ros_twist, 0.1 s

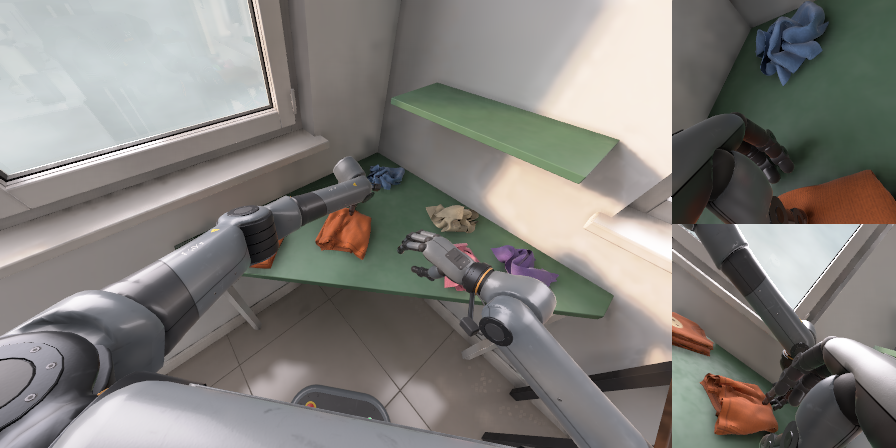R 448 -124 942, 40 41 -82, 59 58 57, 39, tips 17 19 124, 26 75 125, 6 75 125, -15 75 121. L 735 40 814, -17 1 -99, -99 1 17, 36, tips 17 -20 124, 26 -73 125, 6 -73 124, -15 -73 121. Base. Head 9 49. Camera 127 11 1411, 65 10 -75, 15 -99 0

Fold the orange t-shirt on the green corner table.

right_twist: {linear: {x: 0.000, y: 0.000, z: 0.000}, angular: {x: 0.00, y: 0.00, z: 0.00}}
right_gripper: {position: 0.039}
right_thumb: {thumb_x: 0.000, thumb_y: 0.000, thumb_z: 0.000}
right_index: {index_x: 0.000, index_y: 0.000, index_z: 0.000}
right_middle: {middle_x: 0.000, middle_y: 0.000, middle_z: 0.000}
right_ring: {ring_x: 0.000, ring_y: 0.000, ring_z: 0.000}
left_twist: {linear: {x: 0.013, y: 0.007, z: 0.059}, angular: {x: 0.02, y: -0.17, z: 0.08}}
left_gripper: {position: 0.040}
left_thumb: {thumb_x: 0.000, thumb_y: 0.031, thumb_z: 0.004}
left_index: {index_x: -0.004, index_y: -0.023, index_z: -0.001}
left_middle: {middle_x: 0.000, middle_y: -0.024, middle_z: 0.004}
left_ring: {ring_x: -0.004, ring_y: -0.029, ring_z: 0.001}
cmd_vel: {linear: {x: 0.000, y: 0.000}, angular: {z: 0.00}}
head: {pan: 0.00, tilt: 0.00}
